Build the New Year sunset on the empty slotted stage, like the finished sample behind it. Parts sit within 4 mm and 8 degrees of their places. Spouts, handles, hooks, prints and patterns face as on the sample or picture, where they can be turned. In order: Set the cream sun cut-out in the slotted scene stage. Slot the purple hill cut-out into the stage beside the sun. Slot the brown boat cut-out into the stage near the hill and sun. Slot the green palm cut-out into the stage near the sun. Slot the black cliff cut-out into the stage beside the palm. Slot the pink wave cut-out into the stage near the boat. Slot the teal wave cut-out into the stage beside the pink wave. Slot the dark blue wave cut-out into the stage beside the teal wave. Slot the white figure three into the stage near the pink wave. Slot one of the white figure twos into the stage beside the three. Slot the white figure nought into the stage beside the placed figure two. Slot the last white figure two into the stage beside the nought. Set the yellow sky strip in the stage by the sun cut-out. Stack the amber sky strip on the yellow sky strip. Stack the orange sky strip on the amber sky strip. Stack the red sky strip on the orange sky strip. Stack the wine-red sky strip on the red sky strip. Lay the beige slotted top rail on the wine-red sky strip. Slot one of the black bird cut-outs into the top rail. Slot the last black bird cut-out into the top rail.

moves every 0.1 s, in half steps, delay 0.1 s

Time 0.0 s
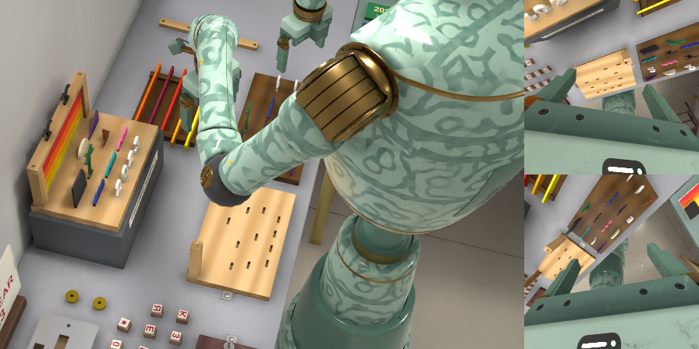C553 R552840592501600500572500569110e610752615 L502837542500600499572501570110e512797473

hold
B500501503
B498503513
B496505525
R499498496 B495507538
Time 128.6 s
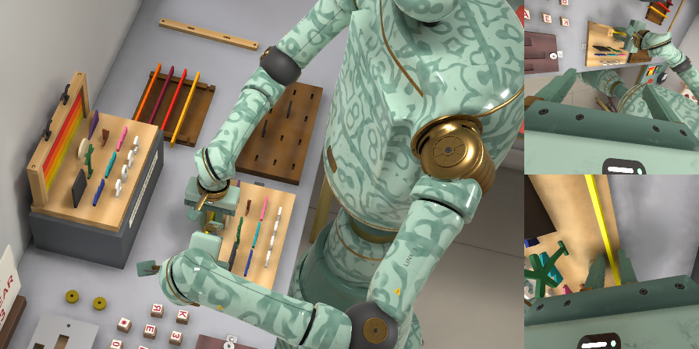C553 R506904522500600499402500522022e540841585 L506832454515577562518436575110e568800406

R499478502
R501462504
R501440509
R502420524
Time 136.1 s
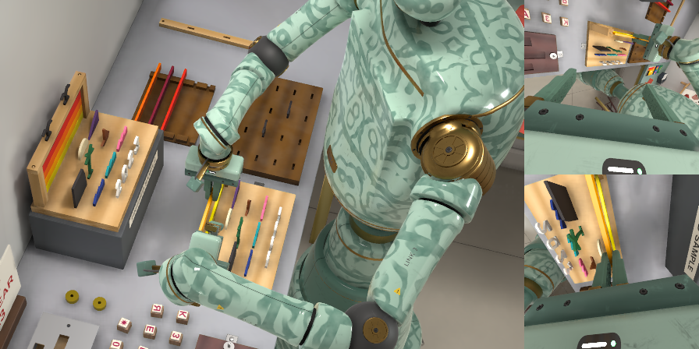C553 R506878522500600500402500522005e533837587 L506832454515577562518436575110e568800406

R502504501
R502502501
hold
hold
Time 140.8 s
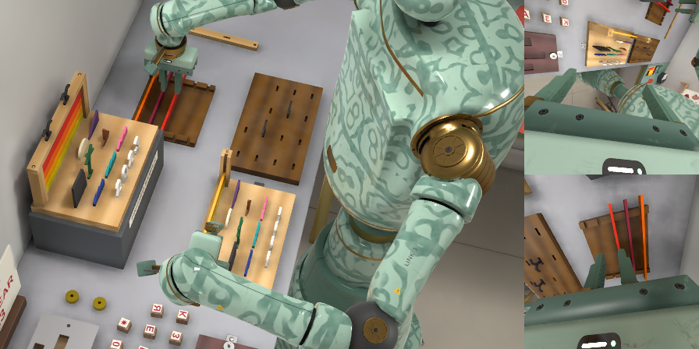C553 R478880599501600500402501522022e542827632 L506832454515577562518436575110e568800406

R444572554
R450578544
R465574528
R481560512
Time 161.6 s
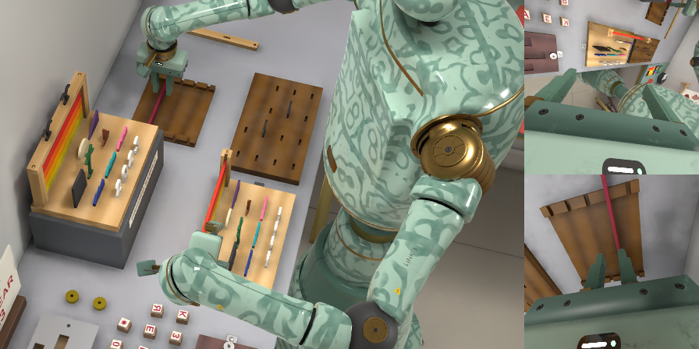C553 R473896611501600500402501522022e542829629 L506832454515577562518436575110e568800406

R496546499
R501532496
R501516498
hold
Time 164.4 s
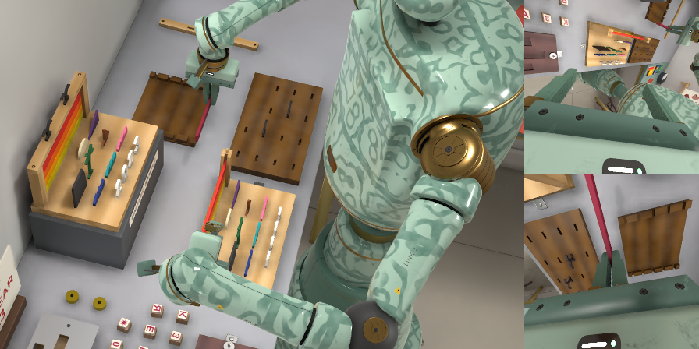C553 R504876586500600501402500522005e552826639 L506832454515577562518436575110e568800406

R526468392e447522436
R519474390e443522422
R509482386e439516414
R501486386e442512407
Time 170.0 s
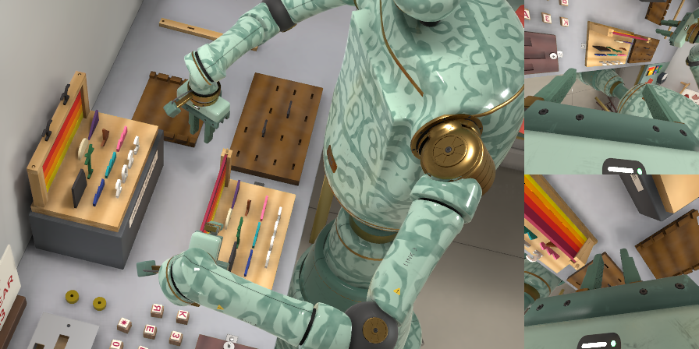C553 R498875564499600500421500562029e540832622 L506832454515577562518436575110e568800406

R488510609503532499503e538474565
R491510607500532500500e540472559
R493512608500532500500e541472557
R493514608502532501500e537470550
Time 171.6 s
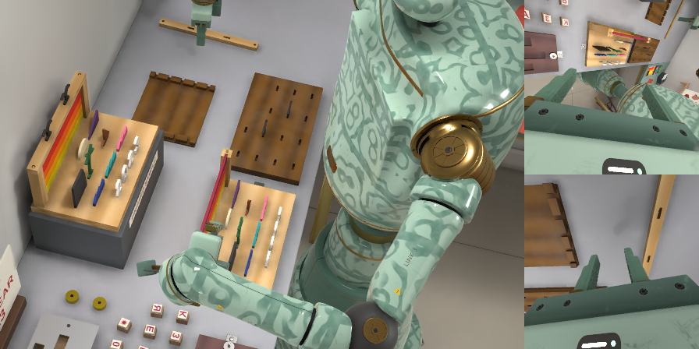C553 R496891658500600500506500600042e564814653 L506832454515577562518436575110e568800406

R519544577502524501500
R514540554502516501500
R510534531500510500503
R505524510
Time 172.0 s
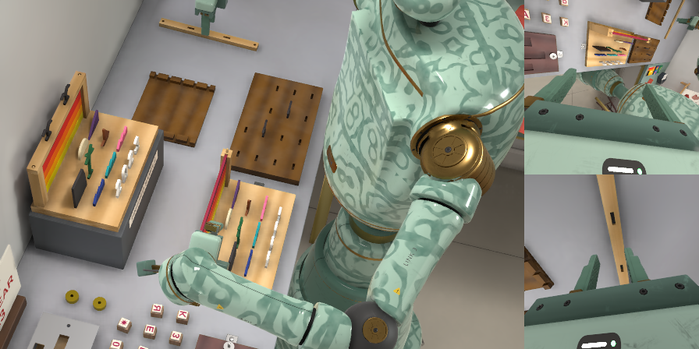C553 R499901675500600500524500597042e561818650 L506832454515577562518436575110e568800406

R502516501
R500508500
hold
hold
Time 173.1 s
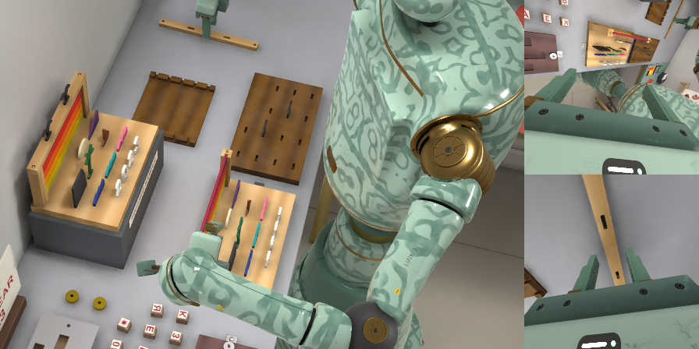C553 R500905677500600500526500597045e559820648 L506832454515577562518436575110e568800406

R499522502
R499518502
R500512500
hold
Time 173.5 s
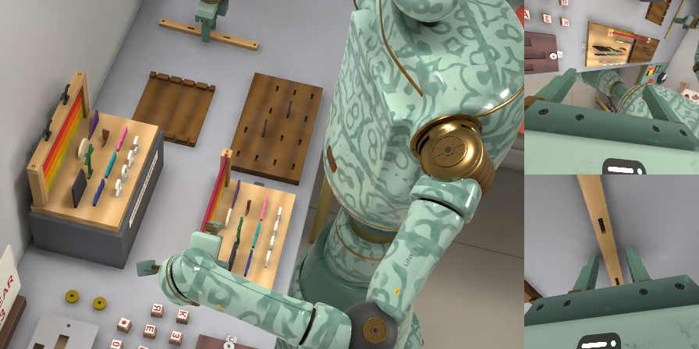C553 R499909677500600500526500597045e556822645 L506832454515577562518436575110e568800406

hold
R500498500501500498460
R500498500501500498460
R500500500500500500467
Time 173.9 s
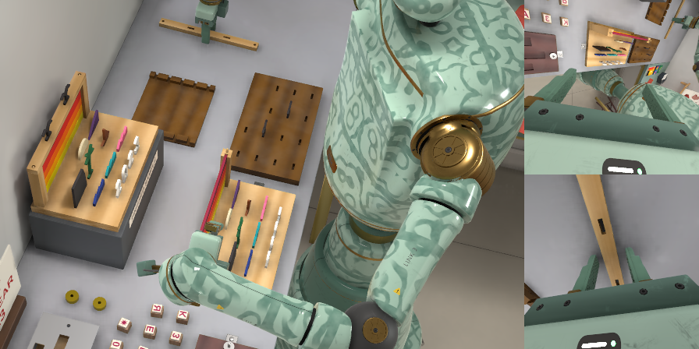C553 R499910677500600500526500597033e555822645 L506832454515577562518436575110e568800406

R502500501
hold
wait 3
R502490501
R506478496
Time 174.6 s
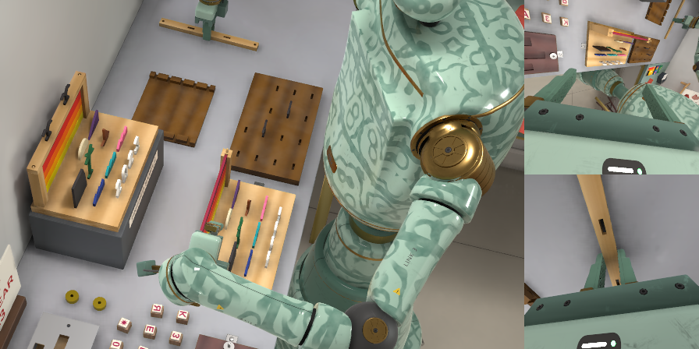C553 R499910677500600500526500597021e555822645 L506832454515577562518436575110e568800406

R516462480500494500500
R529452460500488500500
R541448438500480500500
R546448419498476499500
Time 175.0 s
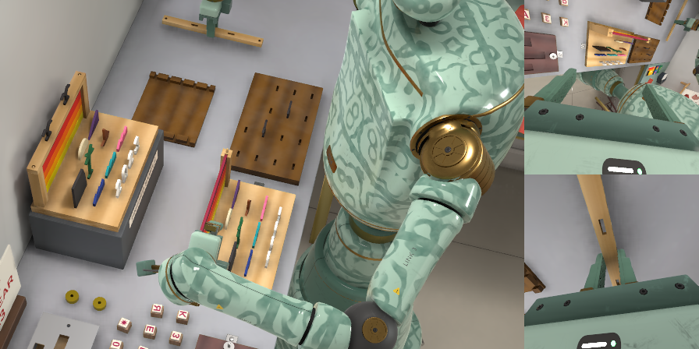C553 R503902673500600501522499598021e566818651 L506832454515577562518436575110e568800406

R544452407498474499500e557456529
R540456402498472499500
R533460401498470499500
R528462399498468499500
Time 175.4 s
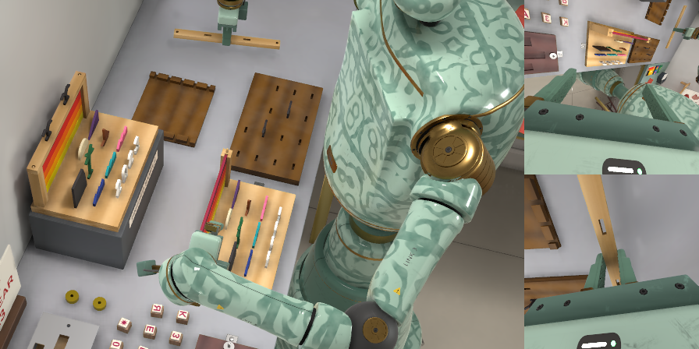C553 R512892654500600501502499600021e578808658 L506832454515577562518436575110e568800406

R522466397498470499500
R520466397498470499500e490492503
R517468395498468499500e479500499
R510470395498468499500e465508496
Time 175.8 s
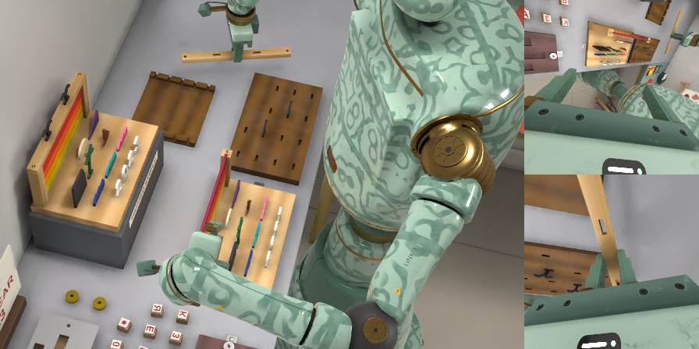C553 R518885632500600501479499598021e579804660 L506832454515577562518436575110e568800406

R506472396498468499500e459520490
R505472393498468499500e457538478
R501474392498468499500e455556465
R498476393500470500500e452566455
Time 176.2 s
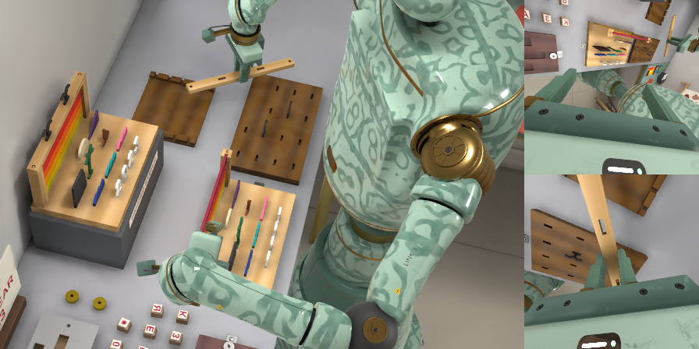C553 R521879609500600501456499590021e571808658 L506832454515577562518436575110e568800406

R494478392499468502500e446570442
R492478393497468501500e443566435
R489480394498468499500e437560426
R487482393500468500500e432550418
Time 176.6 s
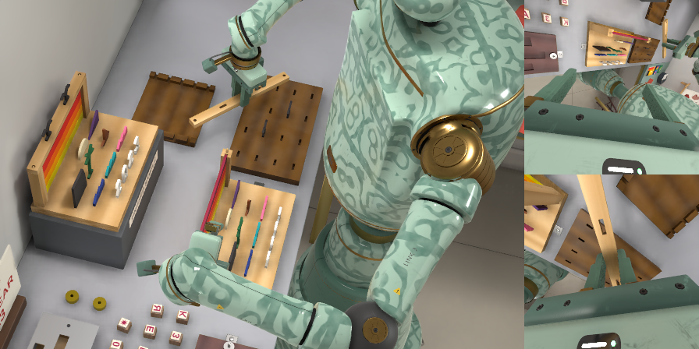C553 R520874586500600501437499577021e560823646 L506832454515577562518436575110e568800406

R486484393500470500500e431540415
R484484392498470499500e430532411
R481486393498470499500e435522409
R479486394500468500500
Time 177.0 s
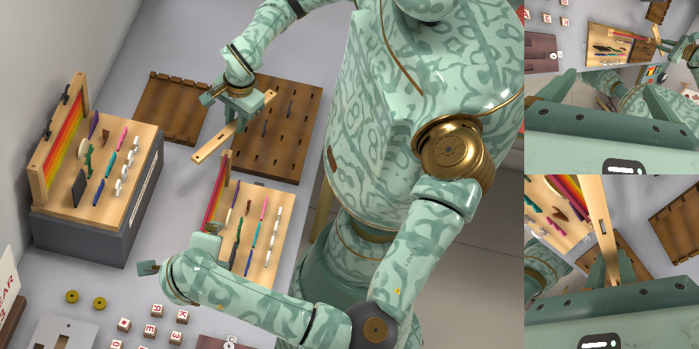C553 R517871563500600501420500560021e545832627 L506832454515577562518436575110e568800406

R477488394499468502500e435498409
R476494396497470501500e448496409
R472498401498472499500e468502406
R473502405498472499500
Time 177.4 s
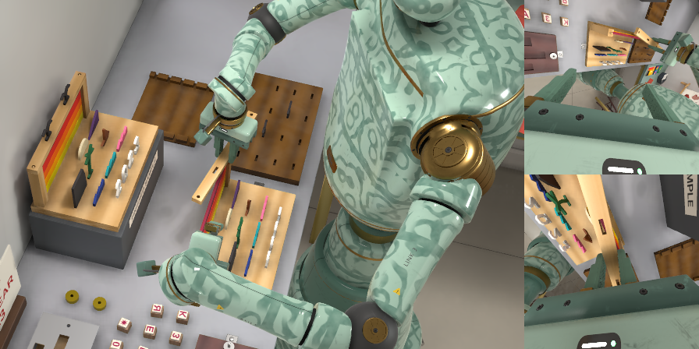C553 R512869539500600501408499540021e531832606 L506832454515577562518436575110e568800406

R478508426497478501500
R484512450497486501500
R492516476497492501500
R496516492
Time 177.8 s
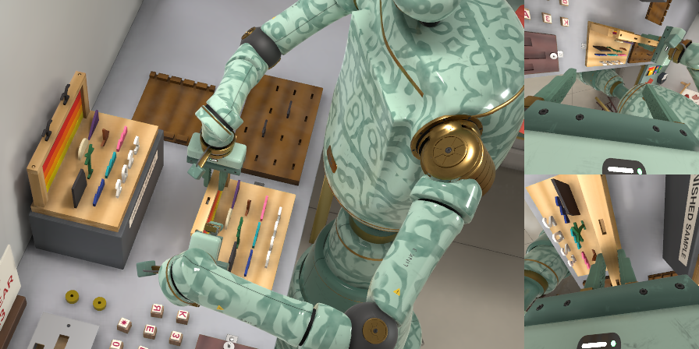C553 R507871523500600501403500524021e529833588 L506832454515577562518436575110e568800406

R500512500
R499506502
hold
hold
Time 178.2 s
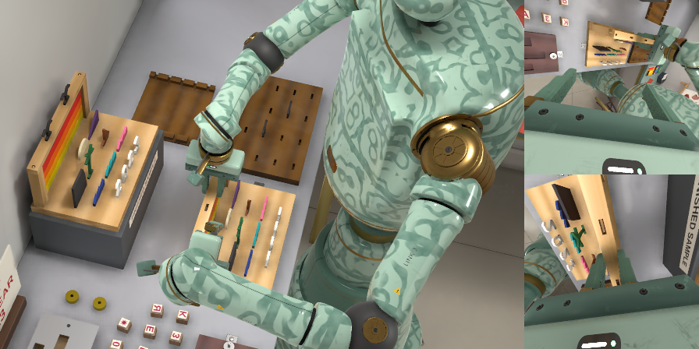C553 R506873521500600500402500522021e530834587 L506832454515577562518436575110e568800406

R502500501
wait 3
R502502501
R502506501
R500506500
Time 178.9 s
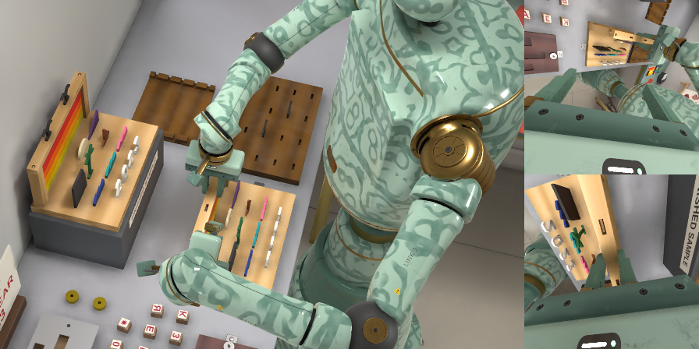C553 R506874521500600500403500522021e531835587 L506832454515577562518436575110e568800406

R500504500
R500504500
R502506501
R502510501
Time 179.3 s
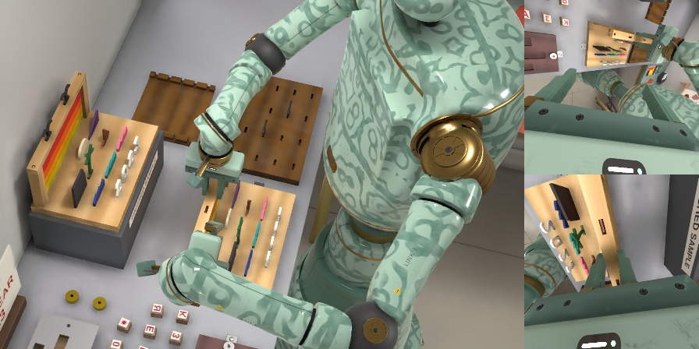C553 R506875521500600500403500522021e531835587 L506832454515577562518436575110e568800406

R500512500
R500508500
R500506500
hold
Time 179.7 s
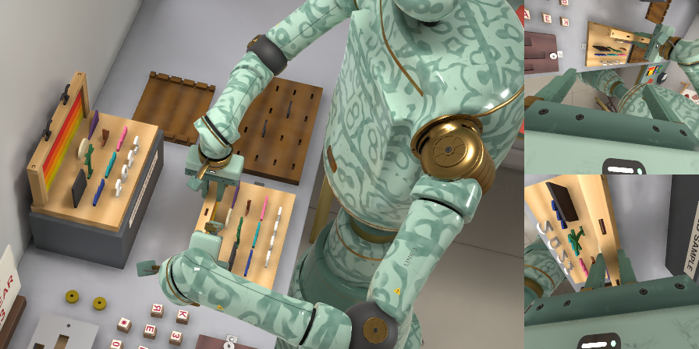C553 R506877521500600500403500522021e532836587 L506832454515577562518436575110e568800406

R502502501500500500500
hold
hold
R502502501500500500515
hold
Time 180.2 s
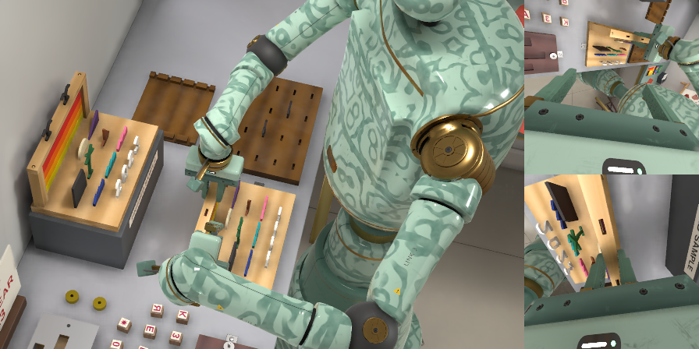C553 R506878521500600501403500522023e532836587 L506832454515577562518436575110e568800406

hold
hold
R500498500
R500494500
R500488500e501500498
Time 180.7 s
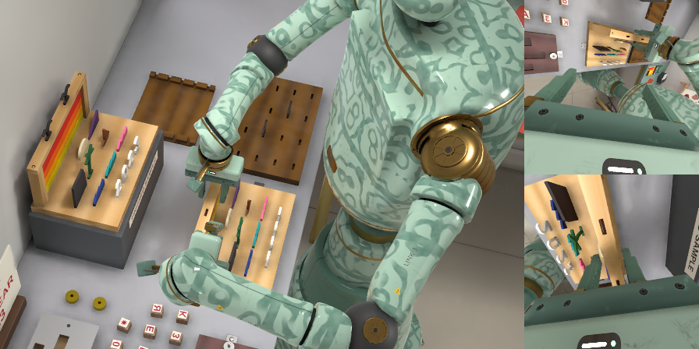C553 R506878521500600501403500522036e532836587 L506832454515577562518436575110e568800406

R499484502
R505474508
R511464523
R521464548500500500497e478480556
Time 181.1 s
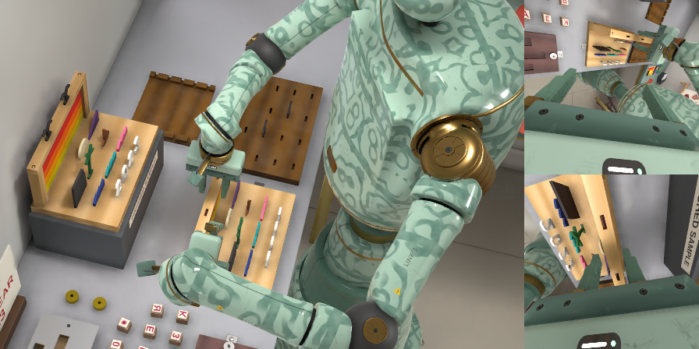C553 R507873523500600500403500522036e531835588 L506832454515577562518436575110e568800406

R534472576e483474589
R543486594501500498496
R546500602
R548514602
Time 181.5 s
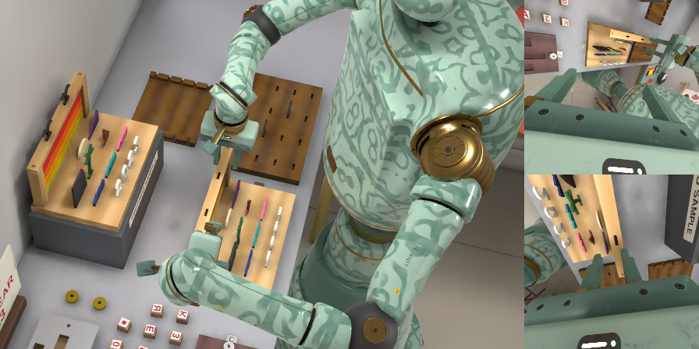C553 R514868540499600500403499522031e529831605 L506832454515577562518436575110e568800406

R546522602e567500598
R544530601501500498496e579498594
R545536599e584488592
R543542594
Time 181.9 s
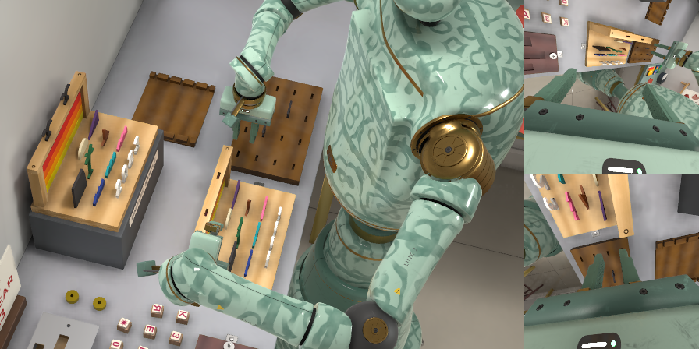C553 R524873561500600500403500522027e543830627 L506832454515577563518436575110e568800406

R541550591
R540556589502500501496
R538564584
R531564568
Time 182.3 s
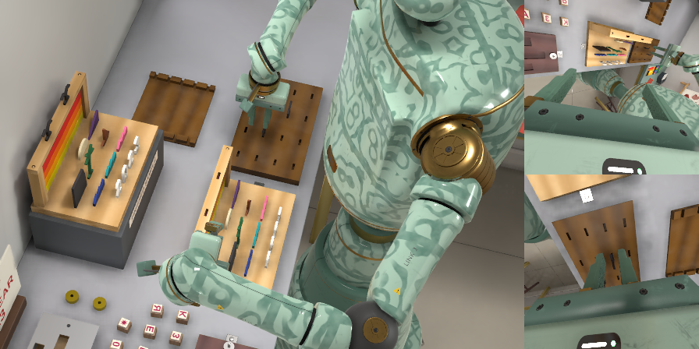C553 R533885581500600500402500522023e559823645 L506832454515577562518436575110e568800406

R521562548
R513554528
R507546511
R501538503
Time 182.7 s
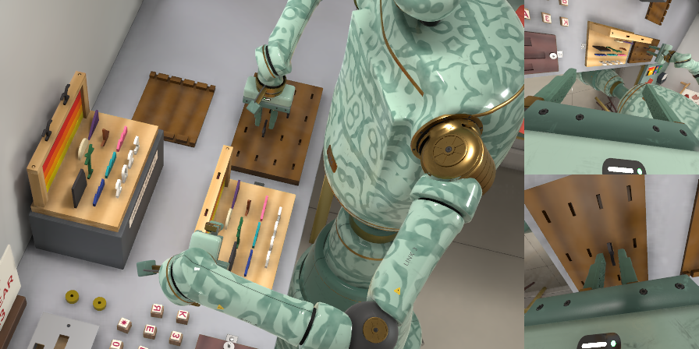C553 R537898591500600501402500522023e567818651 L506832454515577562518436575110e568800406

R500532500
R501522498
hold
R500500500
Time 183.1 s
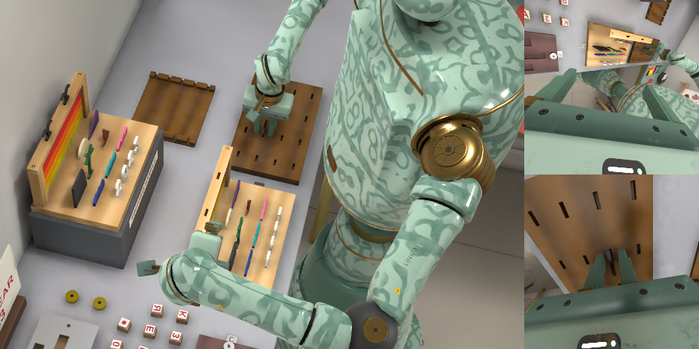C553 R537904590500600501402500522023e568821649 L506832454515577562518436575110e568800406

hold
hold
R500500500500500500477
hold
hold
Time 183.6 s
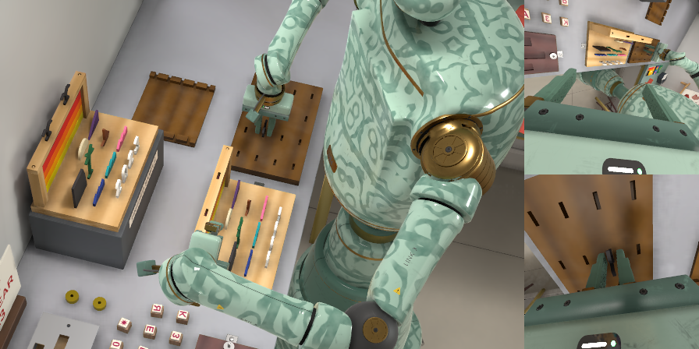C553 R536904591500600501402500522004e568821649 L506832454515577562518436575110e568800406

hold
hold
hold
R502488501
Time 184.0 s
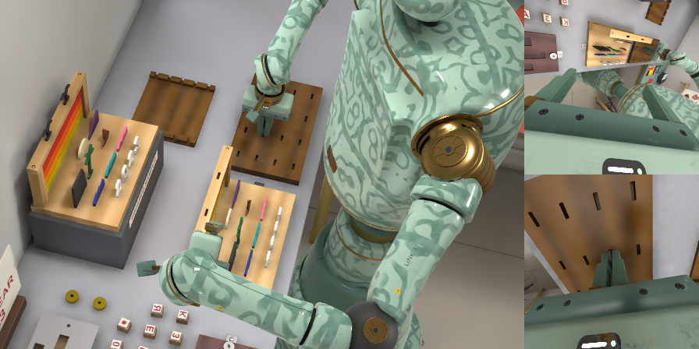C553 R536904590500600501402500522005e568821649 L506832454515577562518436575110e568800406

R500470500
R500450489
R497434473
R488424451
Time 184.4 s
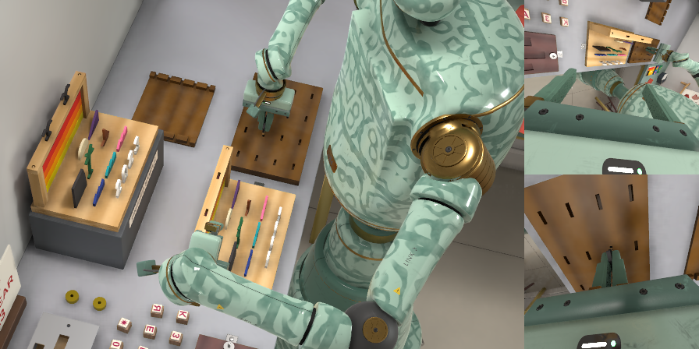C553 R536898589500600501402500522005e567819650 L506832454515577562518436575110e568800406

R480420431
R473422416
R468430412
R460438409
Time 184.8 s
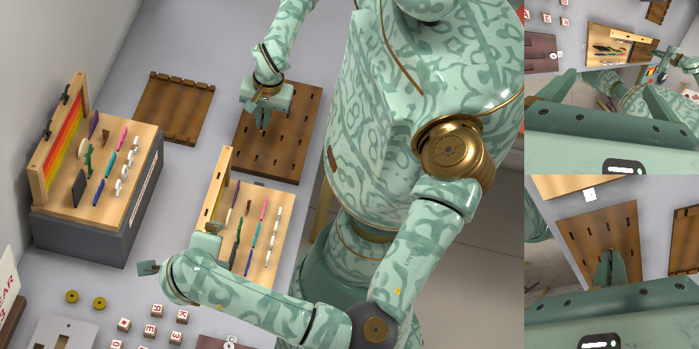C553 R533881576500600501403500522005e558825643 L506832454515577562518436575110e568800406

R454444405
R450452403
R447460406e415498406
R442470407e432496405
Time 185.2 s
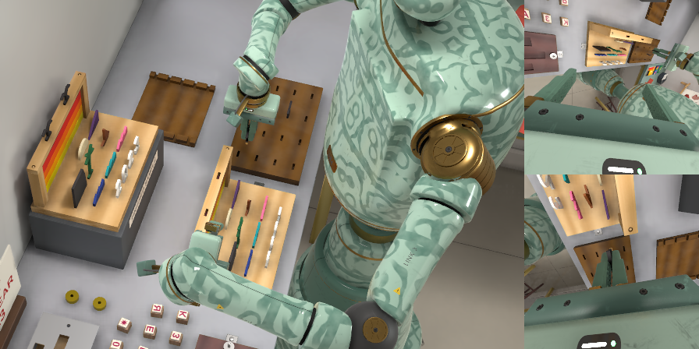C553 R523869555500600501403500522005e538830623 L506832454515577562518436575110e568800406

R443480409
R456498429
R468514454e483500458
R482520479e496502482
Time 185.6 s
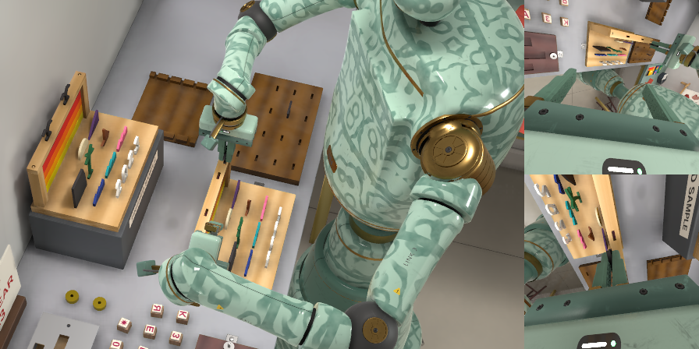C553 R512865537501600502403500522005e527829604 L506832454515577562518436575110e568800406

R496518494
R502514501
R502508501
hold
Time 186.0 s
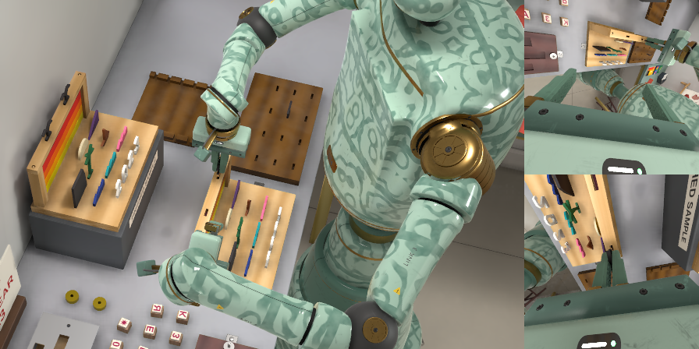C553 R509869534500600501403500522005e527830601 L506832454515577562518436575110e568800406

hold
hold
R499502502
R500504500
R500506500
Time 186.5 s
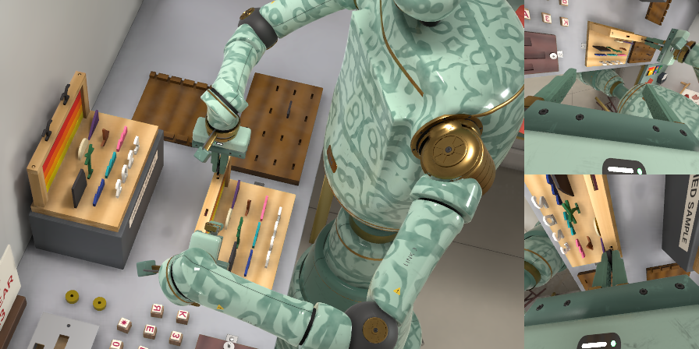C553 R509870534500600501403500522005e527830601 L506832454515577562518436575110e568800406

R500508500502500501500
R500510500
R502510501
R502510501
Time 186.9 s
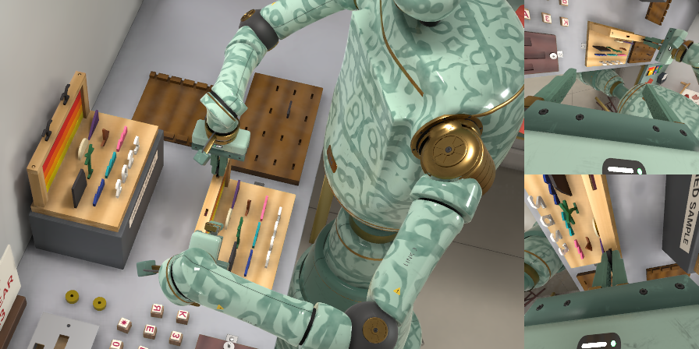C553 R509871534500600502403499522005e528831601 L506832454515577562518436575110e568800406

R502508501
R500506500
hold
R500502500
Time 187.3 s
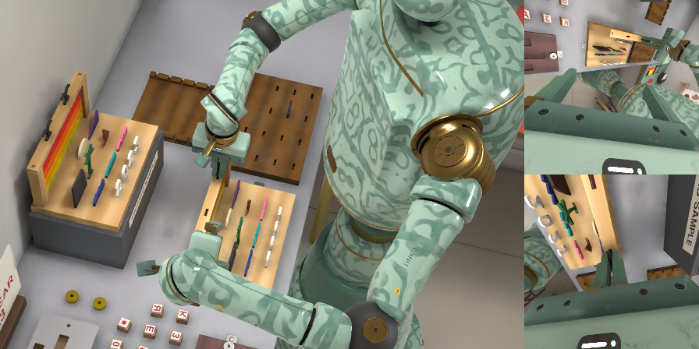C553 R509873534500600502403500522005e529832601 L506832454515577562518436575110e568800406

hold
hold
R500502500500500500517
hold
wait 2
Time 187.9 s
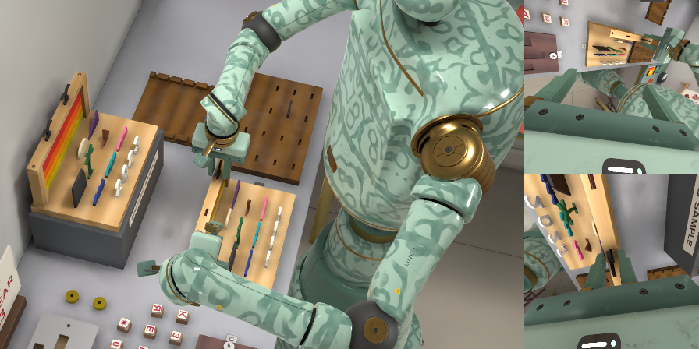C553 R509874534500600501403500522022e529832601 L506832454515577562518436575110e568800406

R502496501
R502492501
R500486500
R500480500
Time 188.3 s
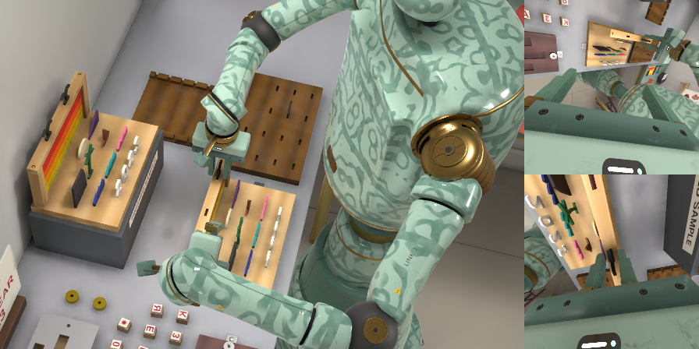C553 R509873534500600501403500522022e529832601 L506832454515577562518436575110e568800406

R501470503
R502460505
R506462524e484478522
R514476550e501486549
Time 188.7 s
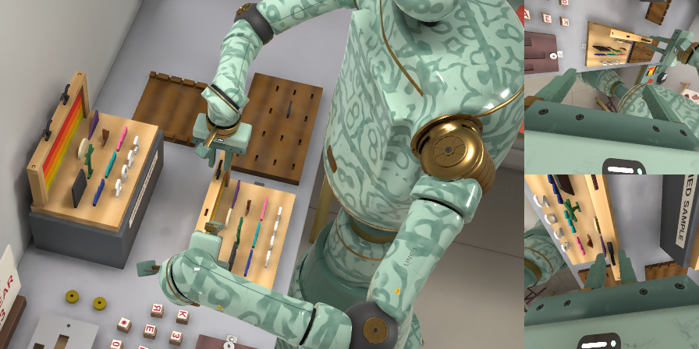C553 R509865535499600501403499522022e525827602 L506832454515577562518436575110e568800406

R523494576e524496575
R536512594e550504592
R546526602
R551534601
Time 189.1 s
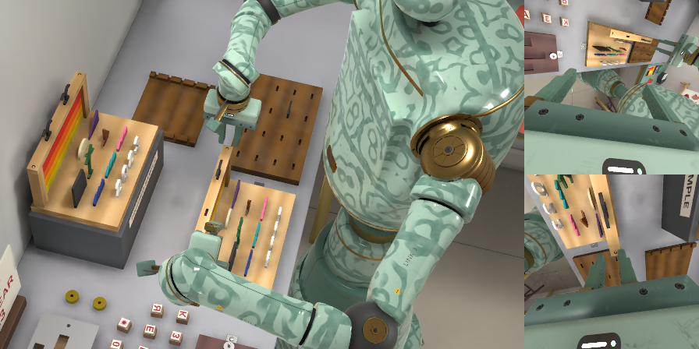C553 R515865552500600501403499522022e530826617 L506832454515577562518436575110e568800406

R552538597
R555540594
R560540594500500500500e591468588
R560542592
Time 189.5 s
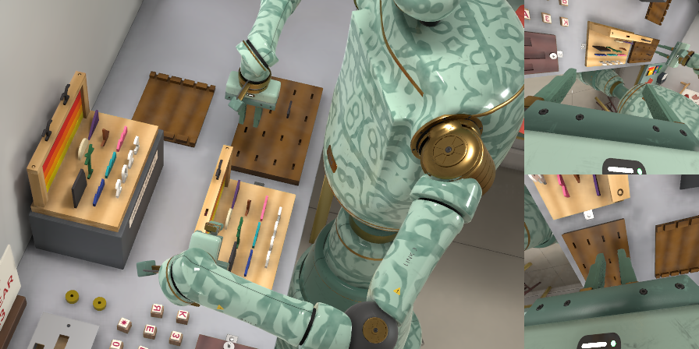C553 R527874573500600501403500522022e548824638 L506832454515577563518436575110e568800406

R562544588
R563546584
R564550583
R564552581
